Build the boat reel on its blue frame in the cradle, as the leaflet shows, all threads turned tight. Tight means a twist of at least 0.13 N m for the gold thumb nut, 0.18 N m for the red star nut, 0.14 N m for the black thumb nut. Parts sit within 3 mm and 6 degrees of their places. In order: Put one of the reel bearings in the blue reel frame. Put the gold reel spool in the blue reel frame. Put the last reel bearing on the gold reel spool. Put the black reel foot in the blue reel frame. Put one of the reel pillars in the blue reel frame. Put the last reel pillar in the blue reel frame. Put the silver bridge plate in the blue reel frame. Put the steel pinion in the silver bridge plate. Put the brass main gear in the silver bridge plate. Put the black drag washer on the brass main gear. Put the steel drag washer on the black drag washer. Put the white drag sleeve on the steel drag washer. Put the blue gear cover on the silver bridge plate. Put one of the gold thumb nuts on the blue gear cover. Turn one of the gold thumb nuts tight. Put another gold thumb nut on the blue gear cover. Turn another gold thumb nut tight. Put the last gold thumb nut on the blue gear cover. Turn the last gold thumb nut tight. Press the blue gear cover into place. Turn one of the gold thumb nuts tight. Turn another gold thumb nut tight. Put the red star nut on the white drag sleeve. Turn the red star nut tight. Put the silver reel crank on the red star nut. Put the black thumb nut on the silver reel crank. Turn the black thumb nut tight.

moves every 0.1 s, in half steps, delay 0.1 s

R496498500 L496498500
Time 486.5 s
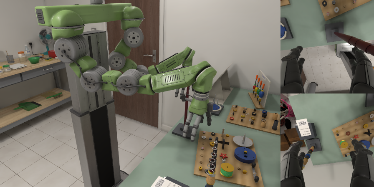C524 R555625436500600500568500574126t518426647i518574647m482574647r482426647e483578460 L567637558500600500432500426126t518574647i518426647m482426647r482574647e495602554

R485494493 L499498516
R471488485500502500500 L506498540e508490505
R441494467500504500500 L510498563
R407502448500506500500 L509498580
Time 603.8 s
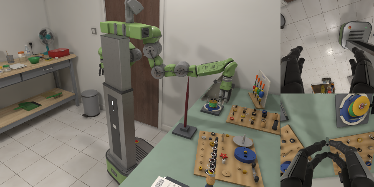C524 R641658577501600499565500576005t519490647i518511647m482505645r482494645e569609604 L404671746500600500563500422126t518574647i518426647m482426647r482574647e458631697

R529470629502498502500e518486552
R522488595e516500537
R514510561
R505516527
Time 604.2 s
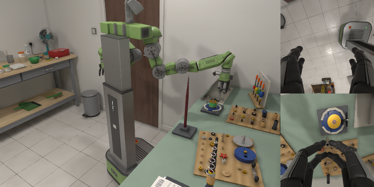C524 R645655597500600499565501576005t519490647i518511647m482505645r482494645e571608612 L404671746500600500563500422126t518574647i518426647m482426647r482574647e458632697

R501510508
R498504500
hold
hold
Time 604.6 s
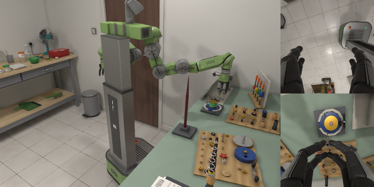C524 R646657599500600500565500576005t519490647i518511647m482505645r482494645e572609613 L404671746500600500563500422126t518574647i518426647m482426647r482574647e458632697

hold
hold
hold
R496498497
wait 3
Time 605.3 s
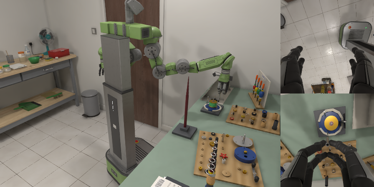C524 R646657599500600500565500576005t519490647i518511647m482505645r482494645e572609613 L404671746500600500563500422126t518574647i518426647m482426647r482574647e458632697

R489502506
R484506509
R486508508
R493508503
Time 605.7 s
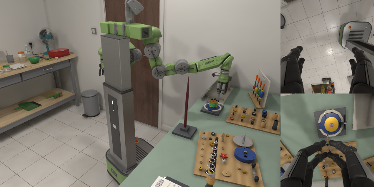C524 R645658600500600500565500576005t519490647i518511647m482505645r482494645e570610613 L404671746500600500563500422126t518574647i518426647m482426647r482574647e458632697

R498508502
R498508500
hold
hold
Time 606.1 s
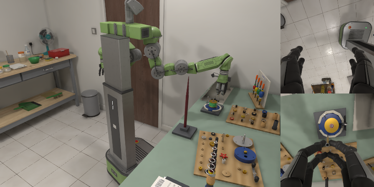C524 R644659600500600500565500576005t519490647i518511646m482505645r482494645e570611614 L404671746500600500563500422126t518574647i518426647m482426647r482574647e458632697

hold
R502496498
R505488495
R505486495
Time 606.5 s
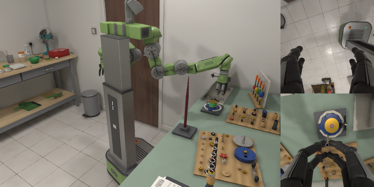C524 R644659600500600500565500576005t519490647i518511647m482505645r482494645e570611613 L404671746500600500563500422126t518574647i518426647m482426647r482574647e458632697

R503486496
hold
hold
hold
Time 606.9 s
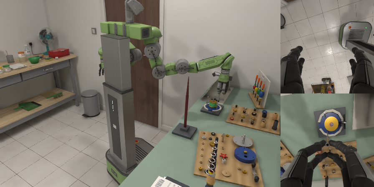C524 R646657599500600500565500576005t519490647i518511647m482505645r482494645e571609613 L404671746500600500563500422126t518574647i518426647m482426647r482574647e458632697

hold
R493502505
R490506509
R490508509
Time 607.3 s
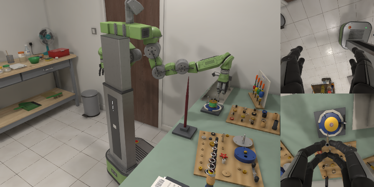C524 R645658600500600500565500576005t519490647i518511647m482505645r482494645e571609613 L404671746500600500563500422126t518574647i518426647m482426647r482574647e458632697

R495510503
R498508502
R498506500
hold
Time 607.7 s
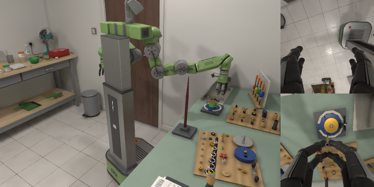C524 R645660601500600500565500576005t519490647i518511647m482505645r482494645e570611614 L404671746500600500563500422126t518574647i518426647m482426647r482574647e458632697

hold
hold
R496516501
R498536502
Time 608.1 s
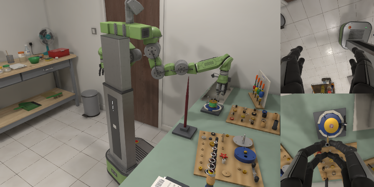C524 R645660601500600500565500576005t519490647i518511647m482505645r482494645e570611614 L404671746500600500563500422126t518574647i518426647m482426647r482574647e458632697

R498556500
R498566500500500498500
R498572500
R496570499
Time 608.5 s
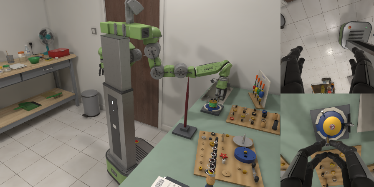C524 R645673601500600500565500576005t519490647i518511647m482505645r482494645e569617614 L404671746500600500563500422126t518574647i518426647m482426647r482574647e458632697

R496550499
R498524500t500508497i500489496m500491497r500508497
R498506500t500503499i500496499m500497499r500503499
Rt500499500i500501500m500501500r500499500
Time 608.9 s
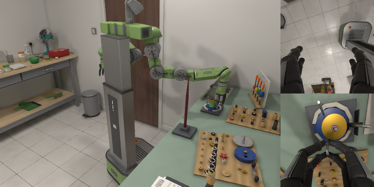C524 R645682601500600500565500576006t519490647i518512647m482505646r482493646e568623614 L404671746500600500563500422126t518574647i518426647m482426647r482574647e458632697

Rt500499500r500499500
R498498502t500498499i500502499m500502499r500498499
Rt500498500m500502500r500498500
Rt500494500i500505500m500507500r500494500
Rt500496500m500508501r500493501
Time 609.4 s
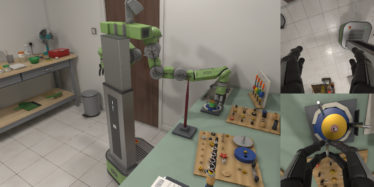C524 R645682601500600500565500576010t519487647i518514646m482508646r482491645e568623614 L404671746500600500563500422126t518574647i518426647m482426647r482574647e458632697

Ri500502500
Rm500504501r500496501
hold
Rm500502500
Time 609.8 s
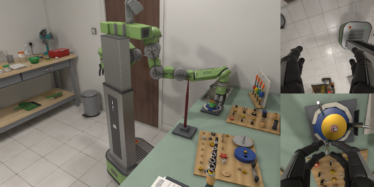C524 R645682601500600500565500576017t519484647i518517647m482516646r482484647e568623614 L404671746500600500563500422126t518574647i518426647m482426647r482574647e458632697

Rm500501500
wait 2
R498474500
R498448500
R498424500
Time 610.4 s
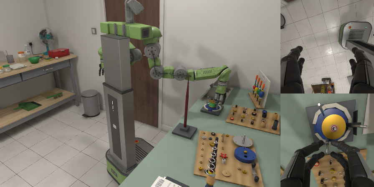C524 R645679601501600500565500576017t519484647i518517647m482516647r482484647e568622614 L404671746500600500563500422126t518574647i518426647m482426647r482574647e458632697

R496416497t500498500i500501500m500502500r500498500
R491430484
R484454463
R473482430500498502500e493498472
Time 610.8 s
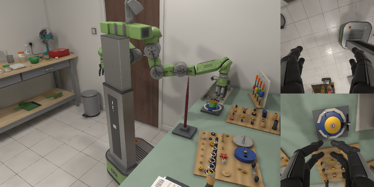C524 R644664599501600500564500576019t519482647i518517647m482518647r482483647e569614613 L404671746500600500563500422126t518574647i518426647m482426647r482574647e458632697

R466496401500496500500e489510460 Le500500500
R457510381500496500500
R455514373500496500500
R455518371
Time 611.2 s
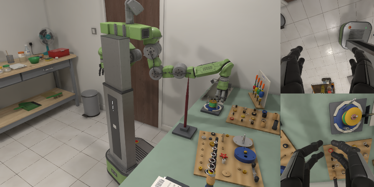C524 R637664578501600500563499578020t519482647i518518647m482518647r482482647e566615606 L404671746500600500563500422126t518574647i518426647m482426647r482574647e458632697

R455518373500496500500
R456520379
R460522390498498500500
R469530418
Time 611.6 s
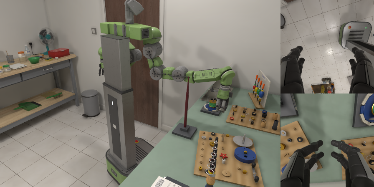C524 R628668551500600501561499579020t519482647i518518647m482518647r482482647e564617594 L404671746500600500563500422126t518574647i518426647m482426647r482574647e458632697

R481534448498498500500
R490524476
hold
hold
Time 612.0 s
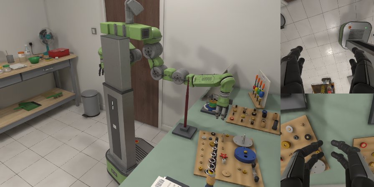C524 R625674541500600501560499580020t519482647i518518647m482518647r482482647e564619588 L404671746500600500563500422126t518574647i518426647m482426647r482574647e458632697

R499498504498500500500
hold
B501500499
B507499492
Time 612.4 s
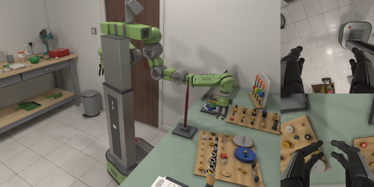C524 R625674542500600500560500580020t519482647i518518647m482518647r482482647e564620588 L404671746500600500563500422126t518574647i518426647m482426647r482574647e458632697

B518497480
B531495465
B543493452
B551492443
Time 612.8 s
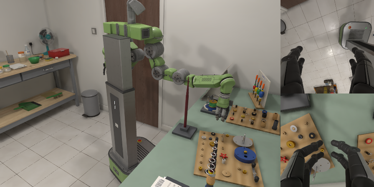C524 R624674533501600500567499574020t519482647i518518647m482518647r482482647e568620585 L422671757500600500555500417126t518574647i518426647m482426647r482574647e473632704

B556491437
R500500500 B557490435
B554490437
B548491443
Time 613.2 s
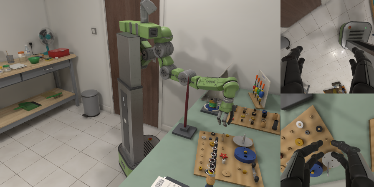C524 R623674521500600500578500562020t519482647i518518647m482518647r482482647e574620581 L460671774500600500541500409126t518574647i518426647m482426647r482574647e496632712

B540493453
B530495465
B517498480
hold
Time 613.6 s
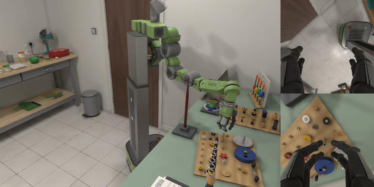C524 R620675509500600500585500552020t519482647i518518647m482518647r482482647e579620576 L490671781499600500530500404126t518574647i518426647m482426647r482574647e520632716

hold
hold
hold
hold
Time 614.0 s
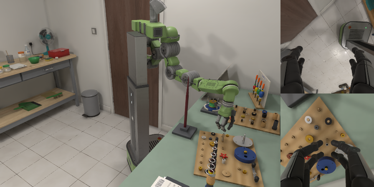C524 R618674509501600500586500552020t519482647i518518647m482518647r482482647e579620575 L490671782500600500529500404126t518574647i518426647m482426647r482574647e522632716

hold
hold
hold
hold
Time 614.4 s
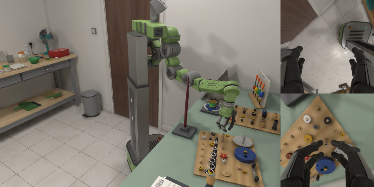C524 R619674509500600500586500552020t519482647i518518647m482518647r482482647e579620575 L491671782500600500529500404126t518574647i518426647m482426647r482574647e522632716

hold
R498490500500512500500
R498484498500528500500
R495486495500554500500
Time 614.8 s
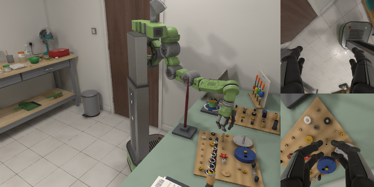C524 R619673509500600500590500544020t519482647i518518647m482518647r482482647e579618575 L491671782500600500529500404126t518574647i518426647m482426647r482574647e522632716

R490494492500576500500
R488502490500592500500
R487504488500598500500
R490508490500596500500e496492493
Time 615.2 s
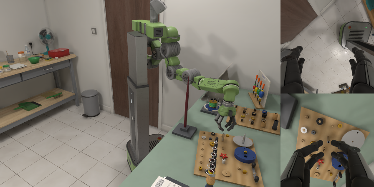C524 R617673507500600500599500484020t519482647i518518647m482518647r482482647e579615574 L491671782500600500529500404126t518574647i518426647m482426647r482574647e522632716

R490508490500588500500e498504492
R493518495500566500500e497512497
R495522497500542500500e498510498
R496516501500520500500
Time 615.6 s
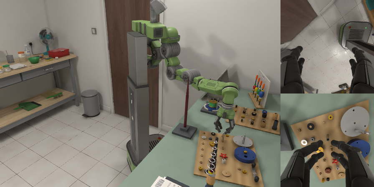C524 R615676505500600500579500439020t519482647i518518647m482518647r482482647e578616573 L491671782500600500529500404126t518574647i518426647m482426647r482574647e522632716

hold
hold
hold
R500508500
R500520500
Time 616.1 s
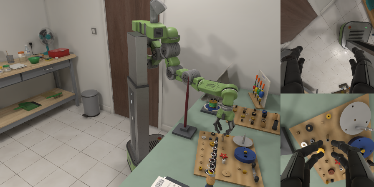C524 R615677505500600500578500437020t519482647i518518647m482518647r482482647e578616573 L491671782500600500529500404126t518574647i518426647m482426647r482574647e522632716

R500528502
R500530502498502498500
R500524502
R500514502500500500500t500503500i500497500m500497500r500503500
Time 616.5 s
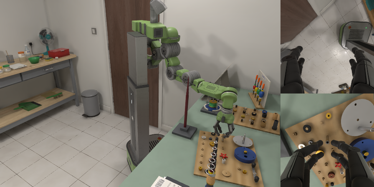C524 R616683505500600500577500436020t519482647i518518647m482518647r482482647e578619573 L491671782500600500529500404126t518574647i518426647m482426647r482574647e522632716

R500504500t500505500i500495500m500495500r500505500
Rt500505500
Rt500505500i500495500m500495500r500505500
Rt500505500i500495500m500495500r500505500
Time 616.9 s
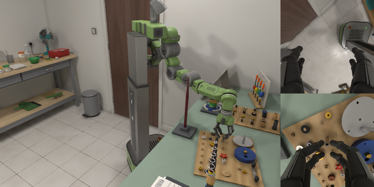C524 R616685505500600500577500436012t519486647i518514647m482514647r482486647e579619572 L491671782500600500529500404126t518574647i518426647m482426647r482574647e522632716

R498498502t500505500i500495500m500495500r500505500
Rt500501500i500499500m500495500r500505500
Rt500500499i500500499m500495500r500505500
Rm500495500r500505500
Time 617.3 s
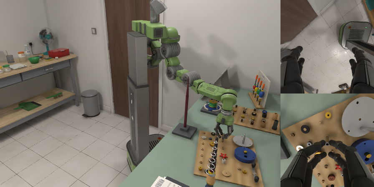C524 R616685505500600500577500436007t519489647i518512648m482509647r482491647e579619573 L491671782500600500529500404126t518574647i518426647m482426647r482574647e522632716

Rt500506498i500492497m500496498r500504498
Rt500510497i500487496m500492495r500508495
Rt500512496i500484494m500488493r500512493
hold
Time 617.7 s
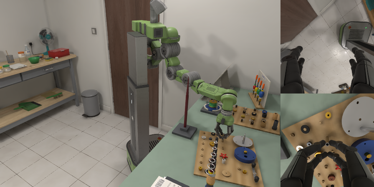C524 R616685505500600500577500436006t519490647i518512647m482506646r482494646e579619573 L491671782500600500529500404126t518574647i518426647m482426647r482574647e522632716

hold
R498474502
R498450502500498500500
R502432510500486500500
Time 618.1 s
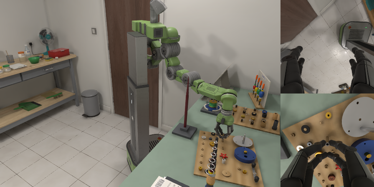C524 R616683505500600500577500437005t519490647i518511647m482506645r482494646e579619573 L491671782500600500529500404126t518574647i518426647m482426647r482574647e522632716

R503430522500470500500
R508432539500442500500
R514438554500418500500
R516444566500400500500
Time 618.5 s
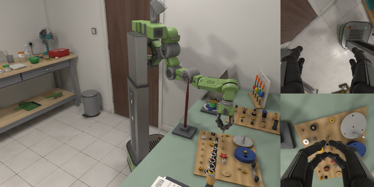C524 R617669509500600499589500455005t519490647i518511647m482506645r482494646e578614576 L491671782500600500529500404126t518574647i518426647m482426647r482574647e522632716

R515448568500394502500
R515450568502394502500
R516456562502402502500
R512472546502426502500e501502522
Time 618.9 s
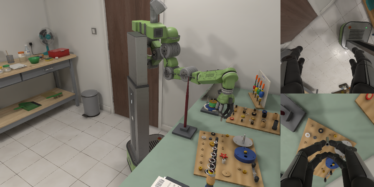C524 R620657524500600499594500534005t519490647i518511647m482506645r482494646e577614587 L491671782500600500529500404126t518574647i518426647m482426647r482574647e522632716

R507488531502452500500e501506512
R503498516502476500500e501504506
Re502500500
hold
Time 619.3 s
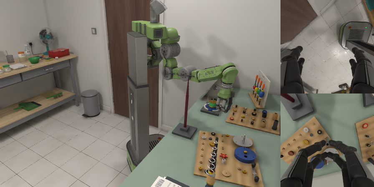C524 R622655529500600500580500560005t519490647i518511647m482506645r482494646e577615589 L491671782500600500529500404126t518574647i518426647m482426647r482574647e522632716

R498498500
B500501501
B499508509
B497520524
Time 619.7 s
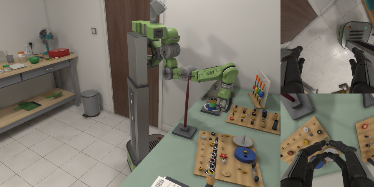C524 R622655529500600500580500561005t519490647i518511647m482506645r482494646e577615589 L490671782500600500529500404126t518574647i518426647m482426647r482574647e522632716

B494535541
B491548554
B488556564
B487560569
